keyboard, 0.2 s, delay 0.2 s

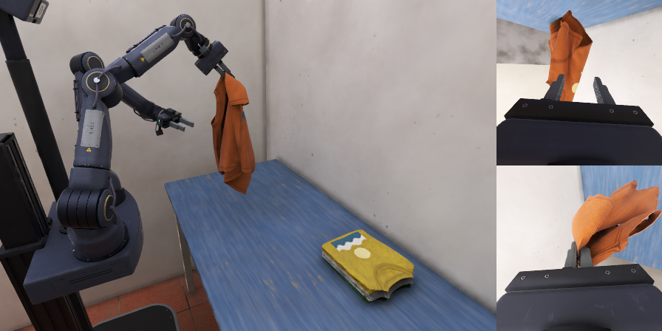R -70 144 1074, 61 74 27, -71 67 -22, 4. L -286 366 1239, 87 26 -43, 44 1 90, 55. Base. Camera 731, -2 42 91, 100 4 0

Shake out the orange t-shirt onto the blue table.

R> z2
